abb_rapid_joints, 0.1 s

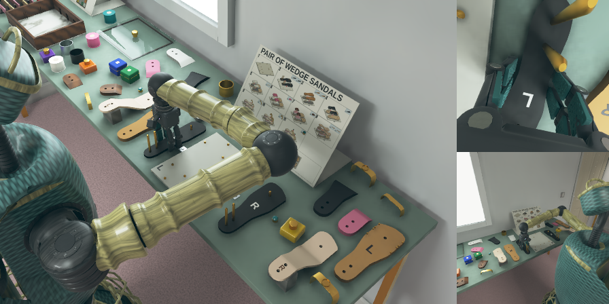R joints 100 16 83 113 -83 -82 96, 562 147 18, 2 0 -100, 0 100 0, 57. Torso joints 473. Base. Camera -60 -898 1138, 46 54 -70, 76 -65 0
MoveAbsJ [100.3,16.1,83.0,113.2,-83.4,-82.3,96.1], vmax, fine, tool0;
g_MoveTo 56.7;
Set_torso [473.5];
Set_base [0.0,0.0,0.0];

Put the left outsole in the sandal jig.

MoveAbsJ [100.1,16.2,82.9,113.1,-83.3,-82.2,95.9], vmax, fine, tool0;
g_MoveTo 54.0;
Set_base [0.1,0.0,0.0];
